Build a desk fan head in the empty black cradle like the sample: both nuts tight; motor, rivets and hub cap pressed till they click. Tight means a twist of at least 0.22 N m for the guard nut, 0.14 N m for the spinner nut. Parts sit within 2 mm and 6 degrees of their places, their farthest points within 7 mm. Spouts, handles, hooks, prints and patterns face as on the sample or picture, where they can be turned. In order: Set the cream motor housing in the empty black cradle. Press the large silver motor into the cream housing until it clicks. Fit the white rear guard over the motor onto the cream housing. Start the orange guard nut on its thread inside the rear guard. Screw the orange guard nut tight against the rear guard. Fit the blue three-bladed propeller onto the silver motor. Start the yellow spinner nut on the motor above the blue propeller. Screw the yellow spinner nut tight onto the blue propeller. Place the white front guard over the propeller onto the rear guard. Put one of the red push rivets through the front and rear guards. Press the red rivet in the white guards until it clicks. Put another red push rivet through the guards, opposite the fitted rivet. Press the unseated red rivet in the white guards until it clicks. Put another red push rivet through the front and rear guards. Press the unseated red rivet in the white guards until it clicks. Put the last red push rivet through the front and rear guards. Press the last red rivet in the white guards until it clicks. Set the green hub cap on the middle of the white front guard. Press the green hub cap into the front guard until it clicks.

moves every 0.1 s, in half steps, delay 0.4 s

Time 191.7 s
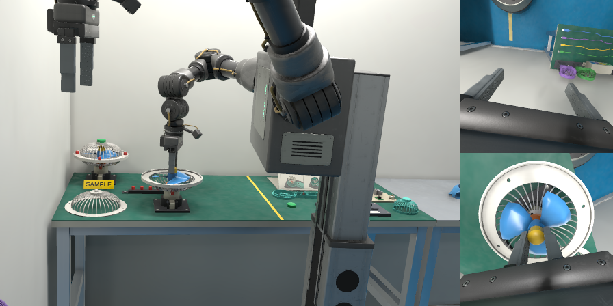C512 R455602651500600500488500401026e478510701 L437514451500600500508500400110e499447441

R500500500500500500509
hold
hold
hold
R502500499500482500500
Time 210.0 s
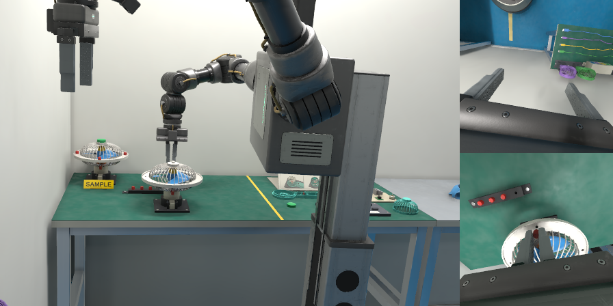C512 R450601674503599486598500519010e498513711 L437514451500600500508500400110e499447442

R501522502
R500518500
R502510499
R500504500
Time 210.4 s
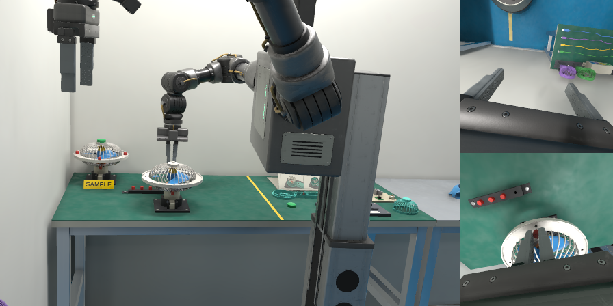C512 R451602674502599486598500519010e498513711 L437514451500600500508500400110e499447442

hold
hold
R500500500500500500512
hold
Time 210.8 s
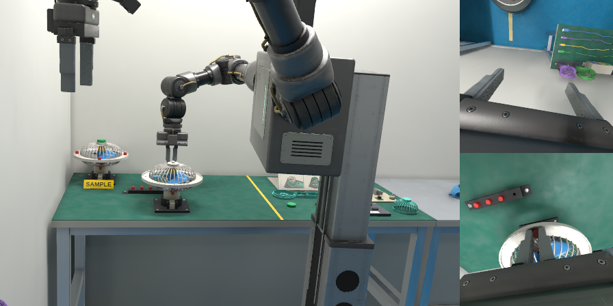C512 R450605674503599486598500519010e498514711 L437514451500600500508500400110e499447442

hold
hold
hold
hold
R500494500
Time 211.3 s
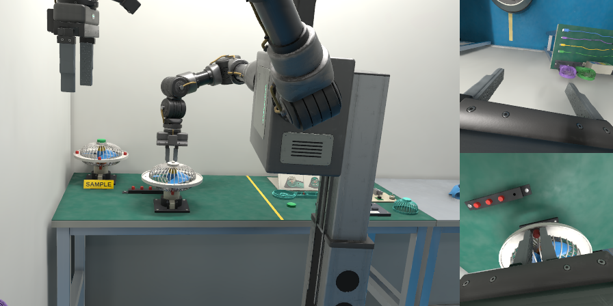C512 R450605674503599486598500519021e498514711 L437514451500600500508500400110e499447442

R500486500
R496484501507500500500
R488488501522500505500
R482496498527500504500
R479502494517500503500
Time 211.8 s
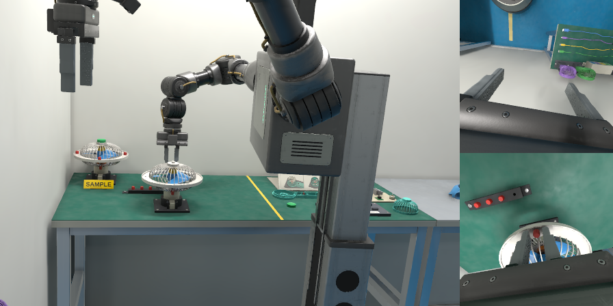C512 R450605674503599486598500519022e498514711 L437514451500600500508500400110e499447442

R486508497
R492510503
R497512507
R497514507
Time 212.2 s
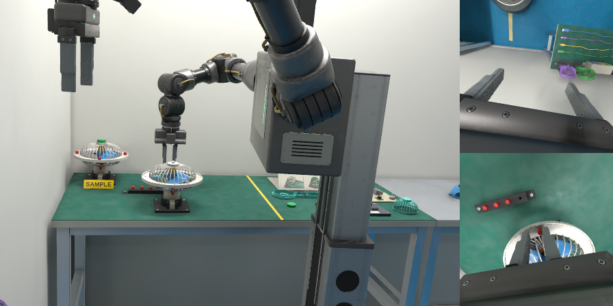C512 R448603674501600499598500519022e493512709 L437514451500600500508500400110e499447442

R496518505
R497520502
R499522498
R501526497
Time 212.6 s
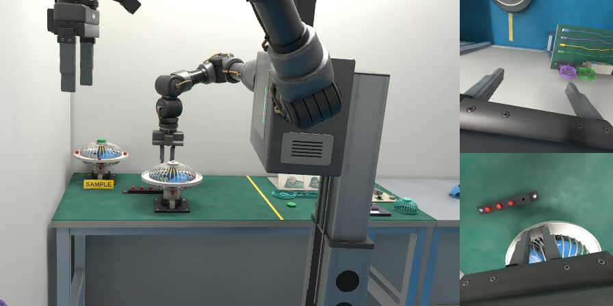C512 R446605675500600500598500519022e491513708 L437514451500600500508500400110e499447442

R501530497e496502498
R501530497498500501500
hold
hold
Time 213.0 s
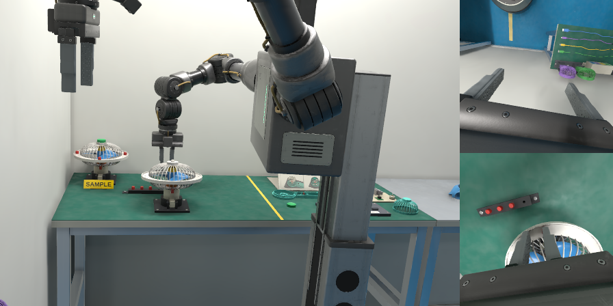C512 R446606676501600500598499519022e490513708 L438514451500600500508500400110e499447441

hold
hold
R501516497
R499504496
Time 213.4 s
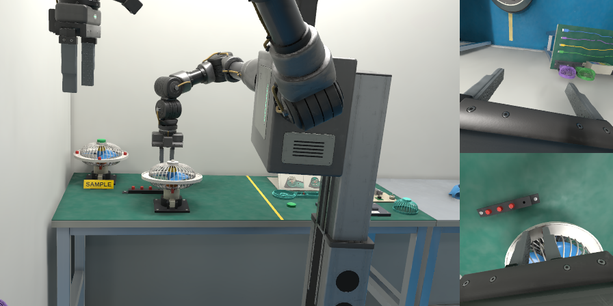C512 R446606676501600501598499519022e489512707 L438514451500600500508500400110e499447441

R500498493
R502490489
R504486488
R503482491
R499476498
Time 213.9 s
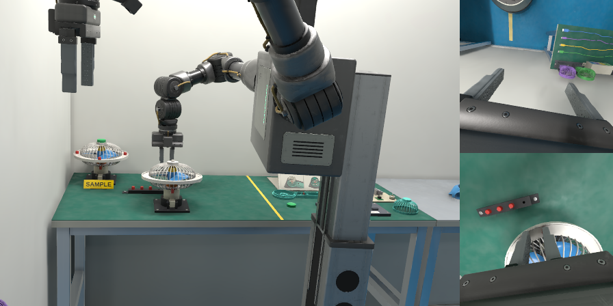C512 R446606676501600501598499519022e489512707 L438514451500600500508500400110e499447441

R493472504
R477480515
R460498527
R442538536
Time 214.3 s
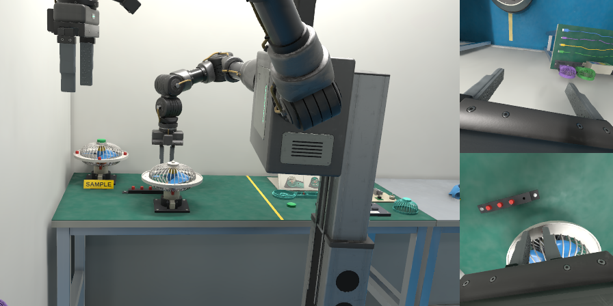C512 R446603674500600500598500519022e490512708 L437514451500600500508500400110e499447442

R437576539
R446604534
R463608524e451538473
R482586512
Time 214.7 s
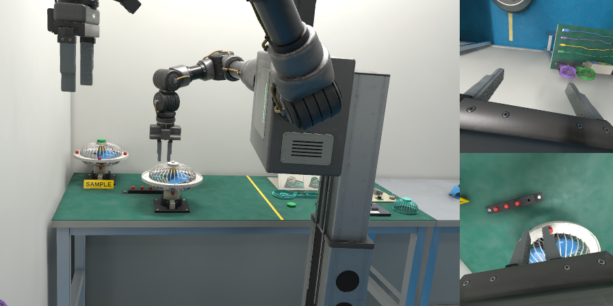C512 R442600677500600500598500519022e489510707 L437513451500600500508500400110e499447442

R495556503
R502526499
hold
hold
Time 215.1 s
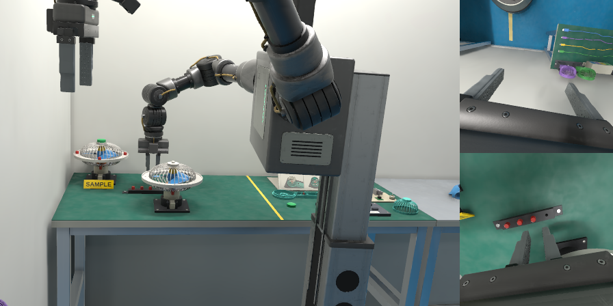C512 R432617683501600500598499519022e480516702 L437514451500600500508500400110e499447441

hold
R498512504
R499520506
R498526504
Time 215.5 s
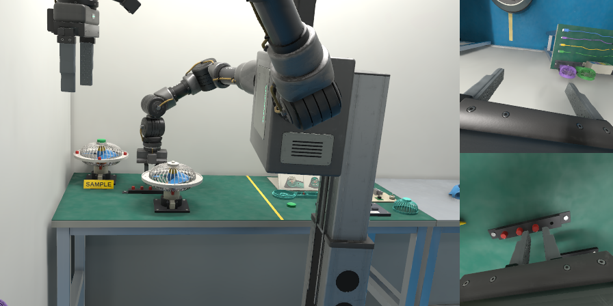C512 R431624684500600500598500519022e478519701 L437514451500600500508500400110e499447442

R499522503500500500478
R500514500
hold
hold
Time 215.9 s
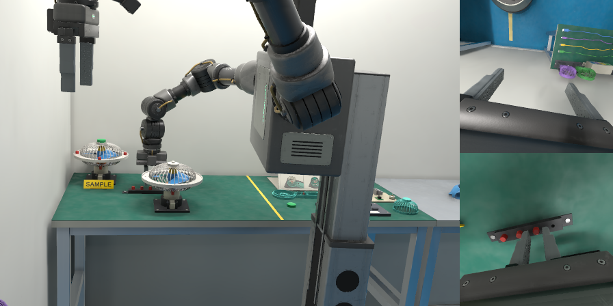C512 R431627684500600500598500519022e477520700 L437514451500600500508500400110e499447442

R500498500
R500484500
R500466500
R500444500
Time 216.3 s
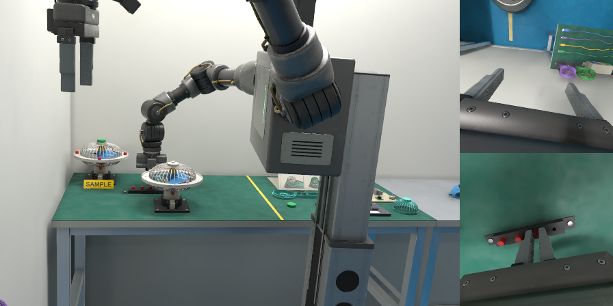C512 R431629684500600500598500519011e477522700 L437514451500600500508500400110e499447442

R502430499
R503424486
R503422469
R508410444e502460499
R516396420e498450497
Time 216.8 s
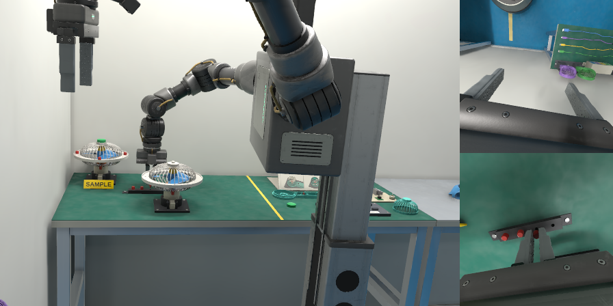C512 R431625684500600500598500519011e478519701 L437514451500600500508500400110e499447441

R530398401e492444491
R543410388499498498500e480446480
R556434379e468448471
R565456373e457448461
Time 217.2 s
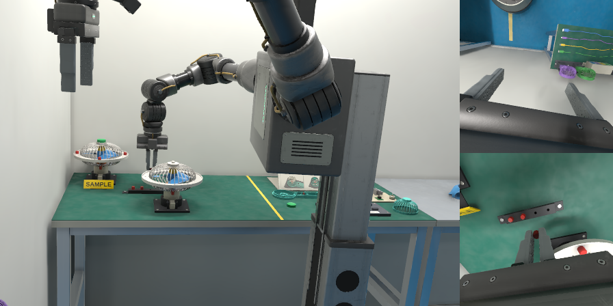C512 R431610681500600500598500519011e481512703 L437514451500600500508500400110e499447442

R575486374e445462450
R580510375499500498500e430478434
R580544397
R570568420
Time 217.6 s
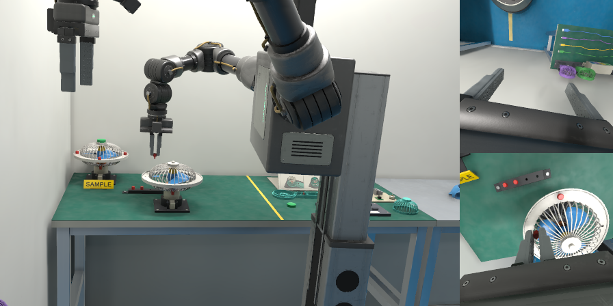C512 R439589658499600500598501520011e478502700 L437513451500600500508500400110e499447441

R547570455
R523556480
R507532496
hold
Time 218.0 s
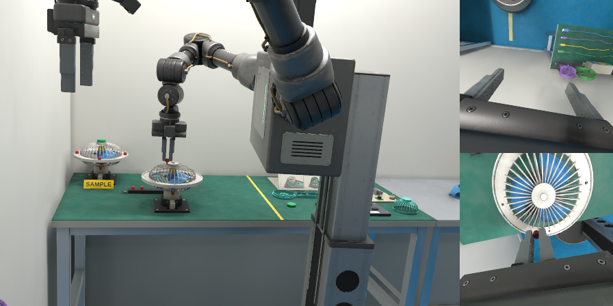C512 R453590635499600501598501520011e465497688 L437514451500600500508500400110e499447442

hold
hold
hold
hold
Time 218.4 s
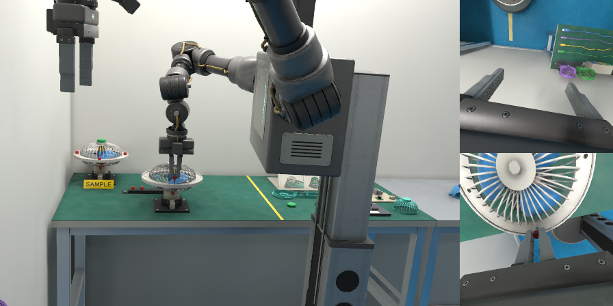C512 R459601629500600500598500520011e459505683 L437514451500600500508500400110e499447442

R499508503
R502516503
R502520503
R501518502
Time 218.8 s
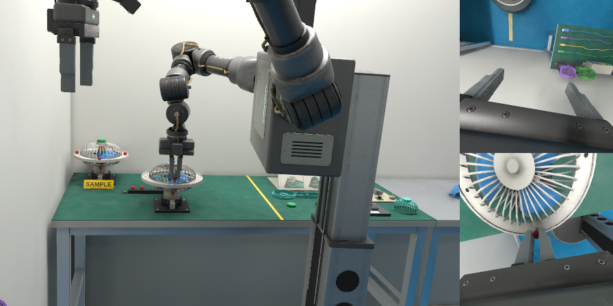C512 R460601629500600500598500520011e459505683 L437514451500600500508500400110e499447442

R500512500
hold
hold
hold
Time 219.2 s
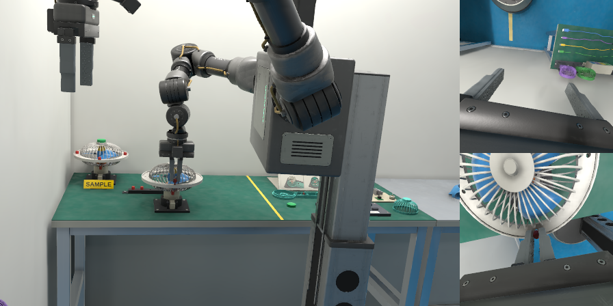C512 R460604629500600500598500520011e459507683 L437514451500600500508500400110e499447442

R500500500500500500511
hold
hold
hold
hold
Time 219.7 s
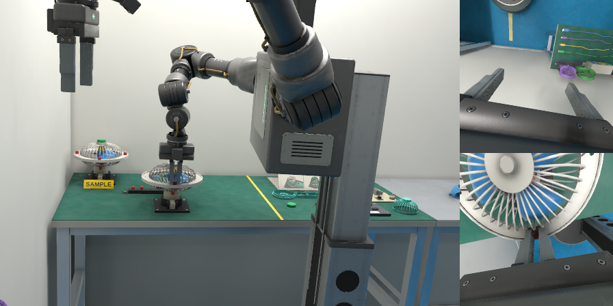C512 R460606629500600500598500520011e458509683 L437514451500600500508500400110e499447442

hold
R500494500
R500486500
R496482498
R487486494
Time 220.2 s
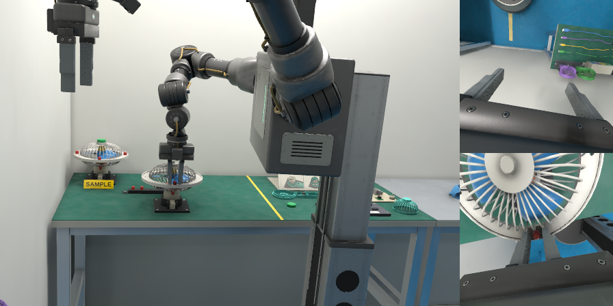C512 R460606629500600500598500520022e458509683 L437514451500600500508500400110e499447442

R483494492
R481502493
R487508494
R494512494
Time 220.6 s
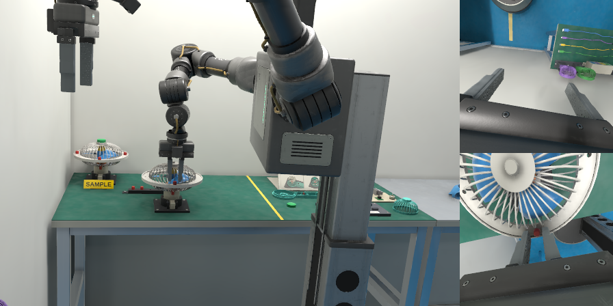C512 R459603629500600500598500520022e459507683 L437514451500600500508500400110e499447442

R500512493
R500514493
R500520493
R499524496e492512491
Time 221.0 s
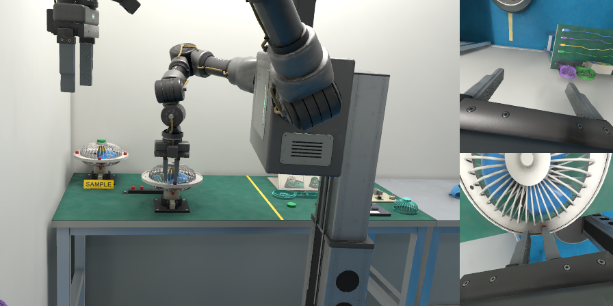C512 R456604628500600500598500520022e458507682 L437514451500600500508500400110e499447442

R498528501
R499530503
R499532503
hold
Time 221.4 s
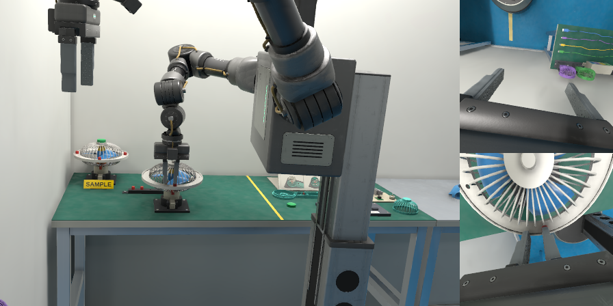C512 R456605626500600500598500520022e456508680 L438514451500600500508500400110e499447442

R498532504
hold
hold
R498520504
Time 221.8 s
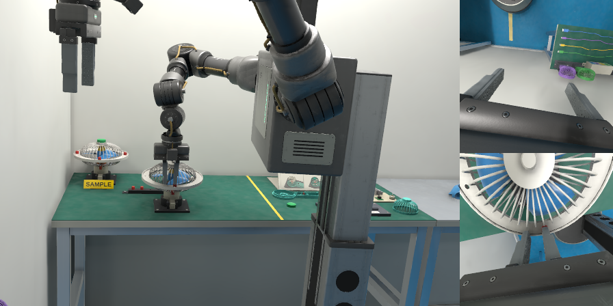C512 R456605626500600501598499520022e455508679 L438514451500600500508500400110e499447441

R499508506
R497500507
R498494511
R498490511
R500484507
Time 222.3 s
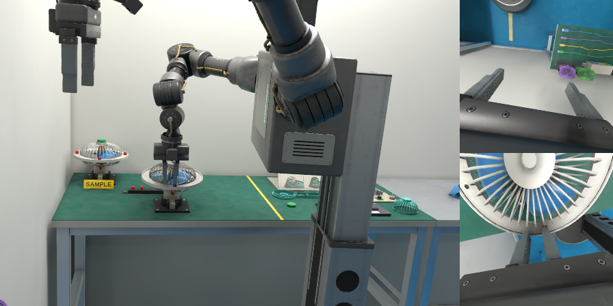C512 R456605626501600501598499520022e455508679 L438514451500600500508500400110e499447441

R499474503
R494460506
R473444528500498500500
R448436556502496499500
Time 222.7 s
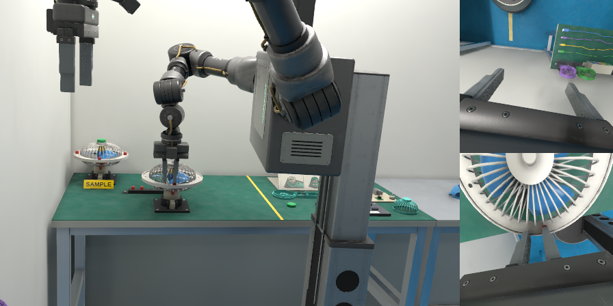C512 R456604627501600500598499520022e457507681 L437514451500600500508500400110e499447441

R425448586500490500500e561468556
R415474607500484500500e556486549
R414506620500480500500
R420532622500476500500
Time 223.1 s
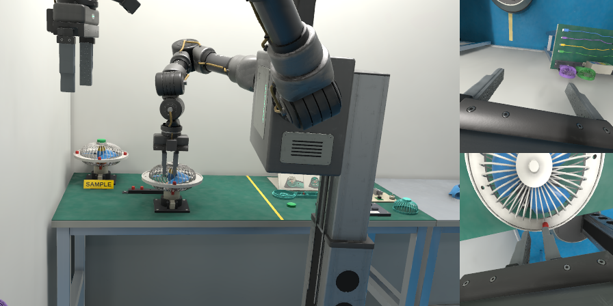C512 R454597629500600500598500520022e460502684 L437514451500600500508500400110e499447441

R433558619501476502500
R442580615501478502500
R455598606503482501500
R466608594503488501500
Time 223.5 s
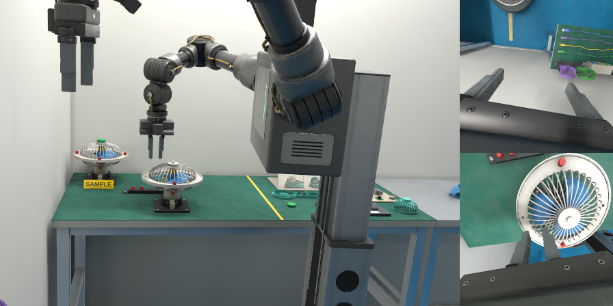C512 R438590649500600499596500529022e471498694 L437514451500600500508500400110e499447442

R478602572
R486586548502496503500
R494564523
R498548508501500502500
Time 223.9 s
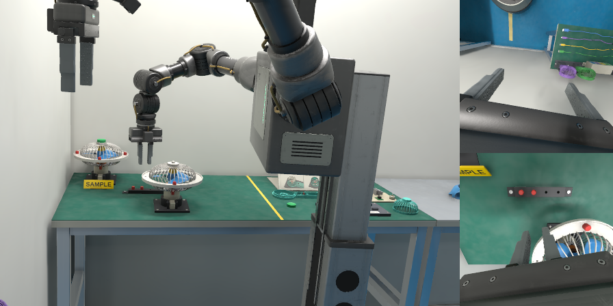C512 R427601668501600499591500542022e473507697 L437514451500600500508500400110e499447442

R500526500
hold
hold
hold
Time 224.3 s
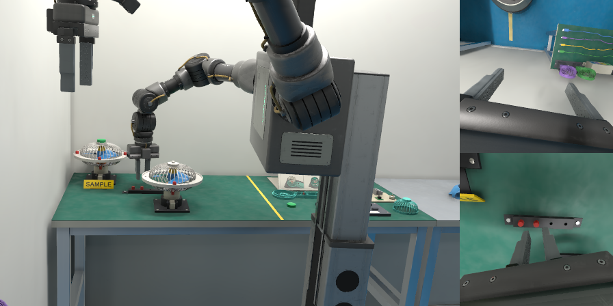C512 R423621682501600500589500546022e471516696 L437514451500600500508500400110e499447442

R501510502
R499520503
R499526503
R498522501500500500478
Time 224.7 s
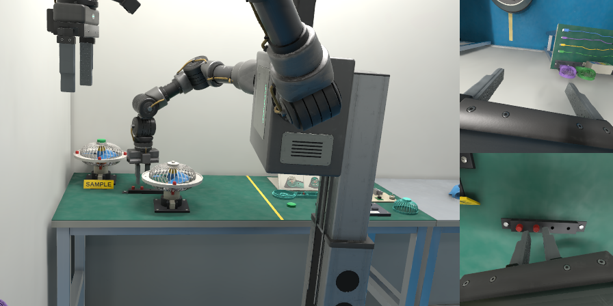C512 R423624682500600500589500546022e470518695 L437514451500600500508500400110e499447442

R500514500
hold
hold
R500498500
